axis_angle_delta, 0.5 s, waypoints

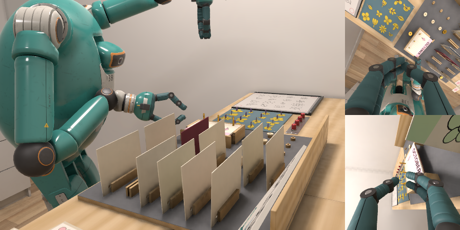R 372 -122 104, 97 2 -23, -22 -26 -94, 13, tips 0 -16 145, 12 15 146, -12 15 146. L 468 -18 336, 0 0 -100, -1 -100 0, 0, tips 0 5 145, 12 -3 146, -12 -3 146. Base. Camera 312 -1148 375, 3 96 -26, 100 -4 -5

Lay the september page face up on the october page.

right position: 7.9 -2.4 5.0; gripper: 1.4; thumb: 0.0 0.0 0.0; index: 0.0 0.0 0.0; middle: 0.0 0.0 0.0
left position: 0.0 0.0 -0.1; rotation: 0.27 -0.96 0.09 0.5; thumb: 0.0 -0.1 -0.1; index: 0.0 0.1 0.0; middle: 0.0 0.1 0.0
base: 0.0 -0.1 0.0
